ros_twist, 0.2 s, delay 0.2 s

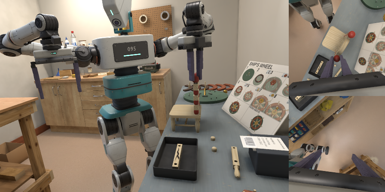R 285 -389 246, 0 0 -100, 0 -100 0, 128. L 503 113 248, 0 0 -100, 13 99 0, 26. Base. Camera 1090 -437 392, -86 44 -25, 48 87 -9

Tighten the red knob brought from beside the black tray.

right_twist: {linear: {x: 0.000, y: 0.000, z: 0.000}, angular: {x: 0.00, y: 0.00, z: 0.00}}
right_gripper: {position: 0.128}
left_twist: {linear: {x: 0.002, y: -0.002, z: 0.000}, angular: {x: 0.00, y: 0.00, z: -0.10}}
left_gripper: {position: 0.036}
cmd_vel: {linear: {x: 0.000, y: 0.000}, angular: {z: 0.00}}
